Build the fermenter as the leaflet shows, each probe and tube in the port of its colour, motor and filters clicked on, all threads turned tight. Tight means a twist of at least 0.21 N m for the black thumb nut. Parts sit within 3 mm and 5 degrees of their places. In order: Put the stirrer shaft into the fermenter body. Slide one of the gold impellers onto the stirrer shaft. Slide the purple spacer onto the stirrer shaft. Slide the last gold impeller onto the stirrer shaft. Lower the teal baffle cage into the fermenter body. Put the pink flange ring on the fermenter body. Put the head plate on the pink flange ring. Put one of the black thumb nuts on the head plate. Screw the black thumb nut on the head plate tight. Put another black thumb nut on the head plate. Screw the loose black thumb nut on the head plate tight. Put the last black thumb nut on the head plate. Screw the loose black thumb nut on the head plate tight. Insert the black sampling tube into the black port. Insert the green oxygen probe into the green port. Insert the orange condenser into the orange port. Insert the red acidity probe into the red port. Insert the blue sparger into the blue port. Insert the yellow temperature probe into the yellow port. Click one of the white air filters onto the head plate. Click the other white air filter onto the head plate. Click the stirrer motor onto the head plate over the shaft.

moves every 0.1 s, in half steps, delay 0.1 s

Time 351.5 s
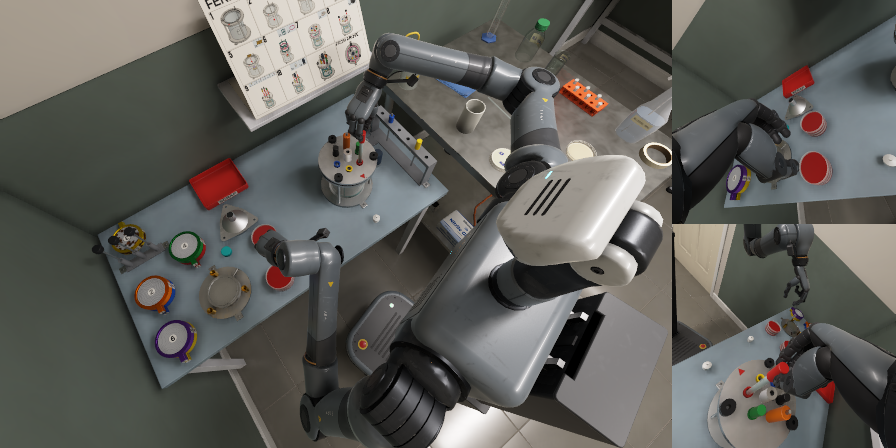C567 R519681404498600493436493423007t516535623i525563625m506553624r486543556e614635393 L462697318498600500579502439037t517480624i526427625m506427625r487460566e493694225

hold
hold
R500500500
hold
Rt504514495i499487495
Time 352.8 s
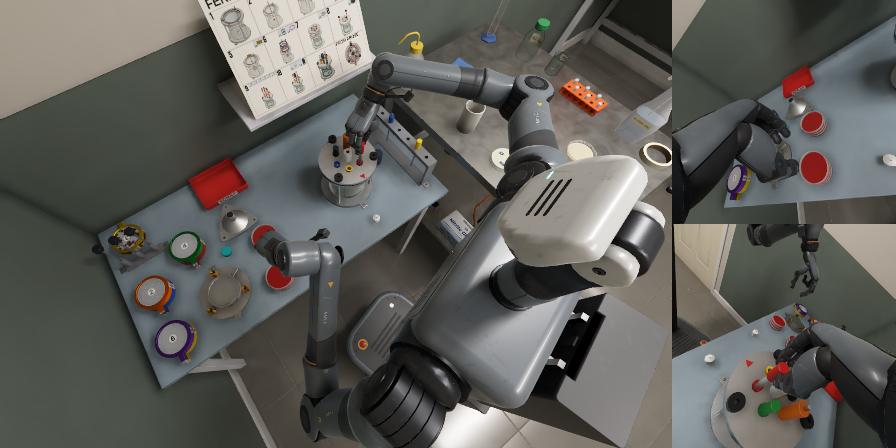C567 R519696404498600493436493423007t517534623i525563625m506553624r486543556e613641392 L462697318498600500579502439037t517480624i526427625m506427625r487460566e493694225

R500542500t503514496i499487496m500498499
R500534500t502510497i499489496m500501500
R500520500
hold
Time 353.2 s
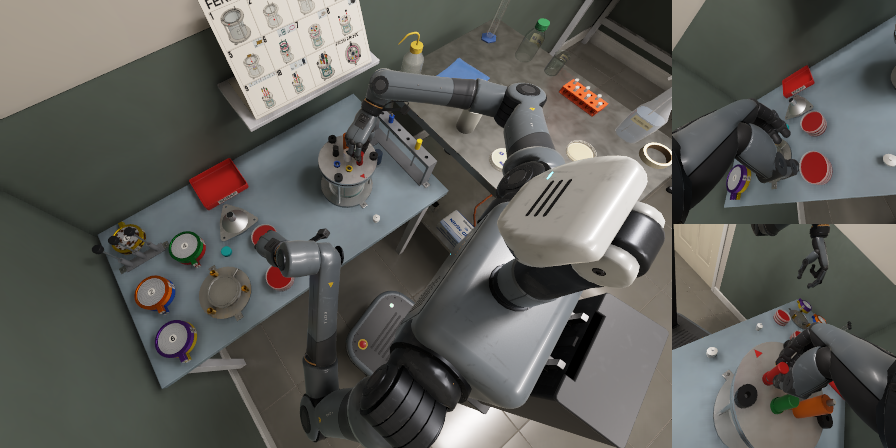C567 R519707403498600493436493423007t517534623i525563625m506553624r486543556e612645392 L462697318498600500579502439037t517480624i526427625m506427625r487460566e493694225

Rt503511497m500499500
Rt503513496i499488496
Rt502508498i499492498m500500501
Rt501503499i500497499m500501500
